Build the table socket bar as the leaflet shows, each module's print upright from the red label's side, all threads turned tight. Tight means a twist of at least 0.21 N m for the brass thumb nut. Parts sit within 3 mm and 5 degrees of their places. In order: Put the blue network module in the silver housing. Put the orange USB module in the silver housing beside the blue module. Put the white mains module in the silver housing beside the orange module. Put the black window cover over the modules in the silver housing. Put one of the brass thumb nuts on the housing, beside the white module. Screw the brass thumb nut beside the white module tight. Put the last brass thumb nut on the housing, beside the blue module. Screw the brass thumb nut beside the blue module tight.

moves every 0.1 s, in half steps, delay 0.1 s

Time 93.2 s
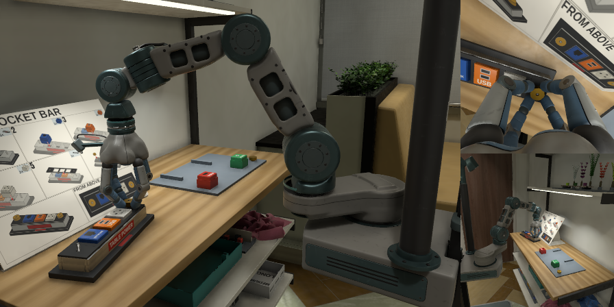C515 R438581457500600500562500579024t500479657i522500656m500522657r478500657e507495451

R500502500500502500500t500493501i507500501m500507501r494500501
Rt500493501i504500501m500508501r494500501
Rt500493501i503500501m500504500r494500501
R500500497t500493501i502500501m500501500r495500501
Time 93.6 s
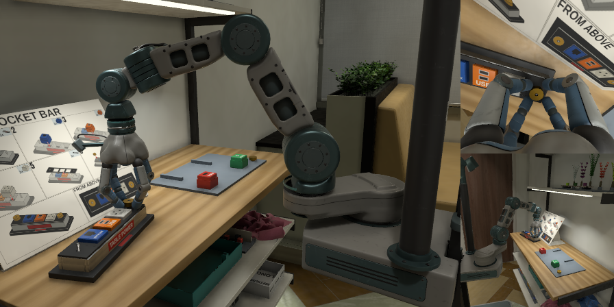C515 R438582457500600500563500577035t500474656i527500657m500528657r474500657e507495451

R500496497t500493502m500499500r495500501
R502480501r498500501
R507452508500496500500r501500500
R524446534500482500500t500500501r503500500
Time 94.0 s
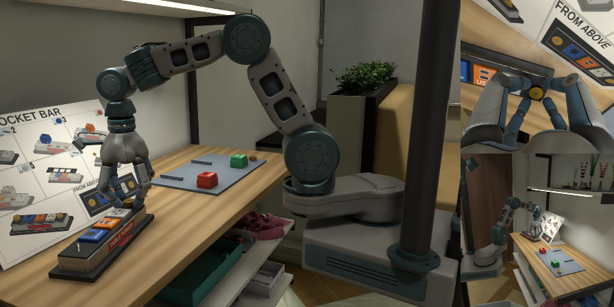C515 R438580457500600500563500577041t500469657i528500657m500529657r469500657e507495451

R549466573500462500500t500503500
R563488600500446500500t500504499e551480536
R568496607500434500500e549482537
R568498607501426498500
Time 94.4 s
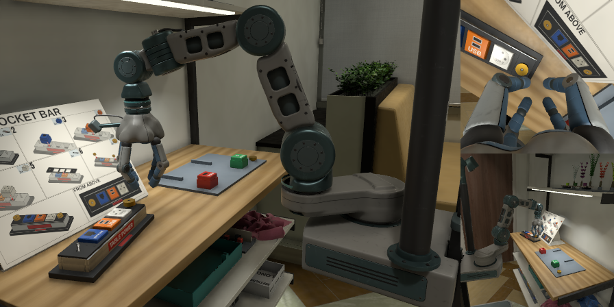C515 R447572470499600500543500590040t500470658i529500657m500529657r471500657e516490456

R570498608501422498500
R568498607500418497500
R567498605500412497500
R568500607501408498500
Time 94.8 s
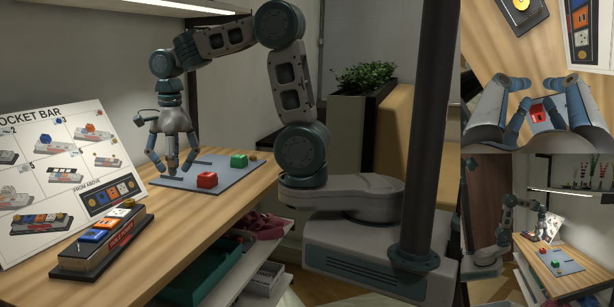C515 R462572493499600500488500599039t500471657i529500657m500529657r472500657e526488465

R568500607500406500500
R569500605501406498500
R567500605501404498500
R568500604501404498500
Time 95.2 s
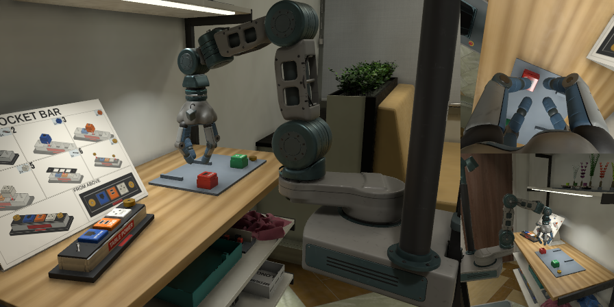C515 R476572515499600500428499570039t500471657i529500657m500529657r472500657e534487476

R569500605501406498500
R569500605501408498500
R567500605500410500500
R567502605500414500500
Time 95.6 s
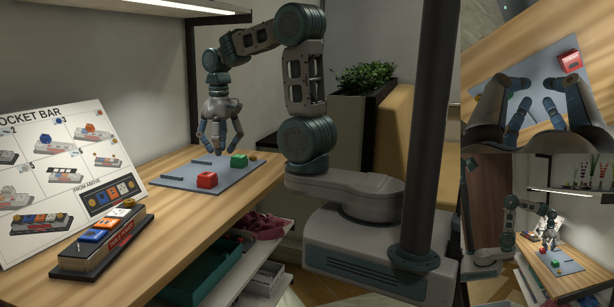C515 R491572538500600500400500508039t500471657i529500657m500529657r472500657e540487488

R568504607501420498500
R568508604501426498500
R565512601500432500500
R556516589502444501500
